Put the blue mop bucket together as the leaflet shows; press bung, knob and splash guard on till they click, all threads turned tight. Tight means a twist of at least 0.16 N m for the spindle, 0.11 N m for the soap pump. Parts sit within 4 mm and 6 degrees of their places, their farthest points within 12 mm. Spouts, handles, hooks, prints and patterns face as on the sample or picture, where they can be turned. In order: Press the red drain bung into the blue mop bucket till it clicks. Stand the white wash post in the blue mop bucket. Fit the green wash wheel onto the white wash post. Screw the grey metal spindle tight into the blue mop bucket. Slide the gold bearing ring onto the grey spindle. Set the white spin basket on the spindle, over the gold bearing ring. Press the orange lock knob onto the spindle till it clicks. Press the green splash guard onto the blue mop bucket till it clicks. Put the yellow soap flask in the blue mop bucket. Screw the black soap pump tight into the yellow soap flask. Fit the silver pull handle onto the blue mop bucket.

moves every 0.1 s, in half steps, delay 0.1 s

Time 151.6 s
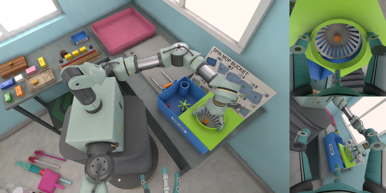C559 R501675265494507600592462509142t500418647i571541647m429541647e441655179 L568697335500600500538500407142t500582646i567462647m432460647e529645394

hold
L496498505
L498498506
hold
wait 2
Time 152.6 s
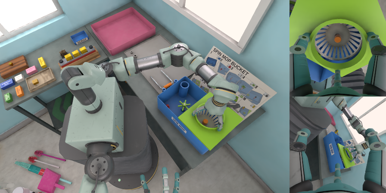C559 R501675265493507600592462509142t500418647i571541647m429541647e441655179 L568701336500600500538500408142t500582646i567462647m432460647e529648395

L498518503
L499516502
hold
L496504502
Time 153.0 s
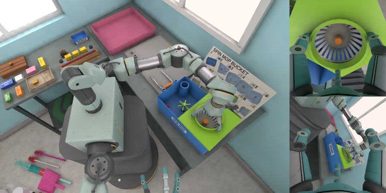C559 R501675265493507600592462509142t500418647i571541647m429541647e441655179 L568704336500600500538500408142t500582646i567462647m431461647e529650396

hold
hold
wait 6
L494504501
L494512501
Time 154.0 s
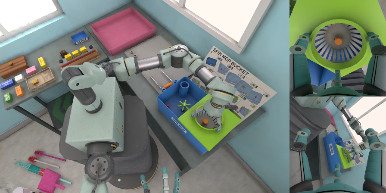C559 R501675265493507600592462509142t500418647i571541647m429541647e441655179 L568704336500600500538500408142t500582646i567462647m431461647e529650396

L496518502
L496522502
L496530502500500500500
L496534502i467519504m532518505
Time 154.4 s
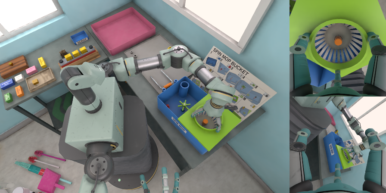C559 R501675265493507600592462509142t500418647i571541647m429541647e442655179 L568705336501600500539499408142t500582646i567462647m432461647e529651396

L496536502
hold
L496532502500500500500
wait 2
L496524502
L496518502
L496510502
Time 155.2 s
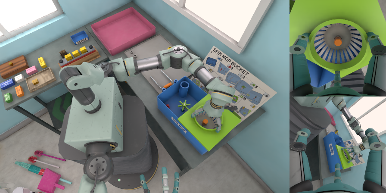C559 R501675265493507600592462509142t500418647i571541647m429541647e442655179 L568706336501600499539499408142t500581646i568461647m432459647e529651395

L495502503
L495496503
L496490502
L496490502
